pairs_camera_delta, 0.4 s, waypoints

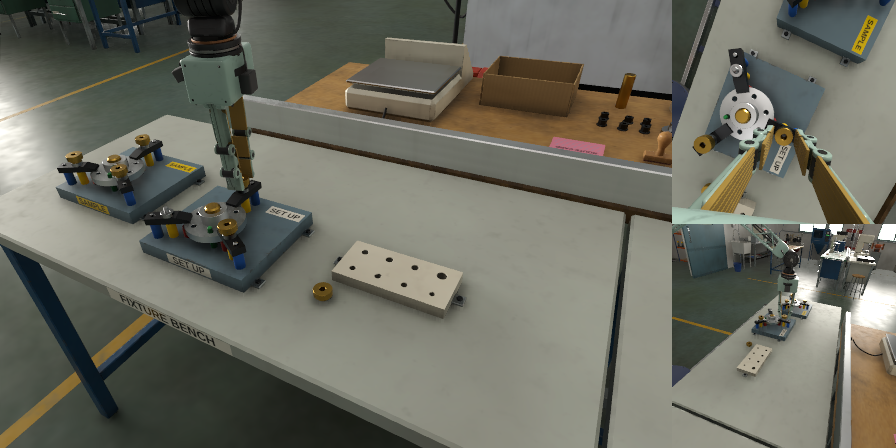R -195 -104 946, 5 81 58, 24 -57 79, 41. Base. Camera 579, -5 -81 -58

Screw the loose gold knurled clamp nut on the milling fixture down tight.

position x=+0 y=+0 z=+0 rotation rx=-1.9 ry=-31.1 rz=-22.2 | base forward=+0 left=+0 turn_left=+0.0
